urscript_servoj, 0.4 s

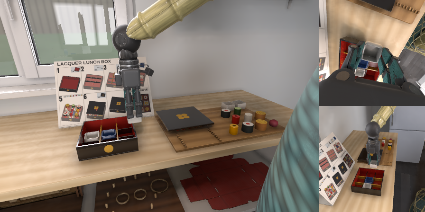R joints 133 -6 57 93 -40 -62 153, 615 264 120, -1 -1 -100, -99 -14 1, 48. Torso joints 526. Base. Camera 29 233 356, 93 -10 -36, -11 -99 -3
servoj([2.3250, -0.1041, 0.9952, 1.6162, -0.7068, -1.0753, 2.6716])
rq_move(145)
set_torso([0.526])
set_base([0.000, 0.000, 0.0000])

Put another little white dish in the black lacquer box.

servoj([2.2897, -0.1682, 0.9959, 1.5335, -0.7050, -1.0783, 2.6710])
rq_move(156)
set_base([0.000, 0.000, 0.0001])
